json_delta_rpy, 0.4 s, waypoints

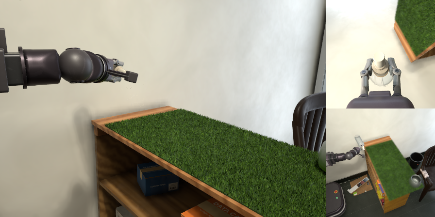R 704 20 503, 83 52 -18, -21 -1 -98, 30. Camera 312 -675 614, 60 75 -27, 78 -62 2

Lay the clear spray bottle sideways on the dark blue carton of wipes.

{"arm": {"position": {"x": 0.0, "y": 0.0, "z": -12.0}, "rotation": {"roll": 0.0, "pitch": 0.0, "yaw": -0.1}, "grip": 0.29}}
